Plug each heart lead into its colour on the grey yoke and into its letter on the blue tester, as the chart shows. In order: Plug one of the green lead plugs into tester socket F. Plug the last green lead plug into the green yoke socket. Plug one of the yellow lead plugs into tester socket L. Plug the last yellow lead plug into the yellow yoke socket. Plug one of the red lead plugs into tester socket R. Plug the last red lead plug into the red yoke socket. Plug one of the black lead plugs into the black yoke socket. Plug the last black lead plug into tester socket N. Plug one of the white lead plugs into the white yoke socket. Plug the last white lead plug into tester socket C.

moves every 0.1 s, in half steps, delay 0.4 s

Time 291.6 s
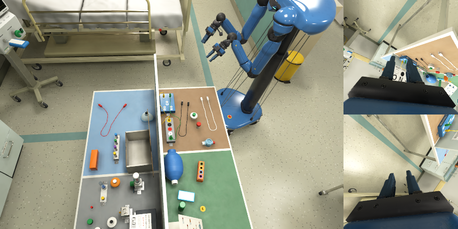C556 R581793628448579467457442431032e673797653 L587792575433569472555520419032e677798550

hold
hold
B502498502
B504496504
B505494505
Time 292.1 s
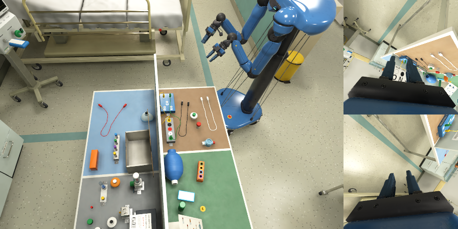C556 R581793628448579467457442431032e673797653 L587792575433569473555520419032e677798550

B507493507
B509491509
B510489511
B512487512
B514485514
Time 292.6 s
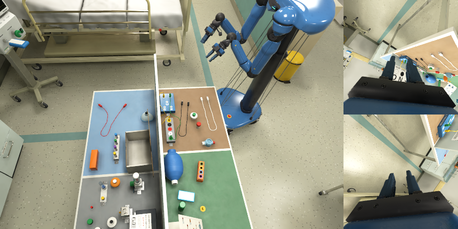C556 R579793628448579466458442430032e671797654 L586792575433569472556521419032e676798551

B516483516
B517481518
B519480520
B520478521
B522477522
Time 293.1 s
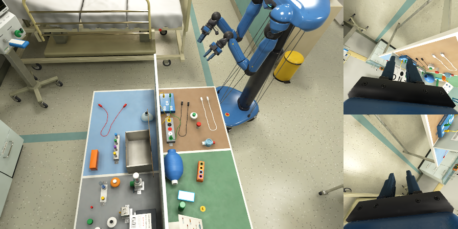C556 R572793630450579464461442428032e663797659 L581791577435569469559521422032e672798557

B524475524
B525474526
B527472527
B528470528
B530469530
